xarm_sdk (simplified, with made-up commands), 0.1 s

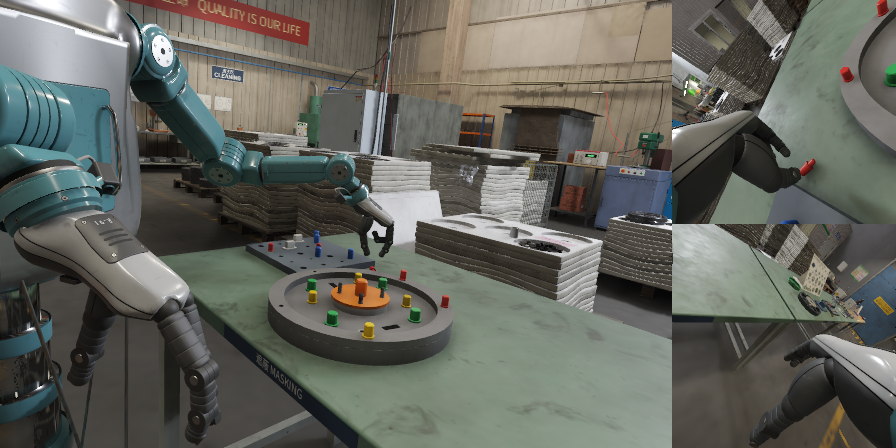R 473 -206 137, 0 0 -100, 100 0 0, 96, tips 15 -12 123, 21 106 124, 4 106 125. L 462 577 56, -3 6 -100, -93 -37 1, 10, tips 15 -29 124, 15 -65 126, 6 -44 74. Base. Camera 693 -434 342, -31 93 -21, 94 34 9
right.set_servo_cartesian([473.1, -206.3, 137.1, -180.0, 0.0, 90.0])
right.set_gripper_position(850)
right.move_thumb(15.0, -12.0, 123.1)
right.move_index(21.2, 105.6, 124.3)
right.move_middle(4.0, 106.3, 125.3)
left.set_servo_cartesian([461.8, 577.2, 56.1, 179.5, 4.1, -68.1])
left.set_gripper_position(93)
left.move_thumb(15.3, -28.8, 124.1)
left.move_index(15.4, -64.9, 125.6)
left.move_middle(6.3, -43.6, 74.4)
base.move(0.0, 0.0, 0.0)

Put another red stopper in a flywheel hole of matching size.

right.set_servo_cartesian([473.5, -206.3, 137.2, -180.0, 0.0, 90.0])
left.set_servo_cartesian([461.9, 578.3, 41.0, 179.9, 0.5, -68.6])
left.set_gripper_position(92)
left.move_thumb(15.4, -29.0, 124.0)
left.move_index(15.2, -65.0, 125.6)
left.move_middle(5.4, -43.6, 74.4)
base.move(-0.1, 0.0, 0.0)
